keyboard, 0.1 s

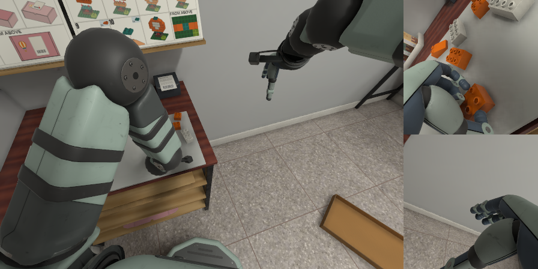R 183 295 400, 0 100 0, 14 0 99, 81, tips 13 -10 103, 18 89 104, 3 90 105, -11 90 102. L -145 579 309, 0 100 0, 44 0 -90, 22, tips 13 -15 90, 14 -63 91, 5 -36 62, -8 -34 56. Base. Camera 1399, 0 79 61, 100 0 0

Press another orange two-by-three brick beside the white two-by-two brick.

L> x9 thumb 0 -2 0 index -1 2 0
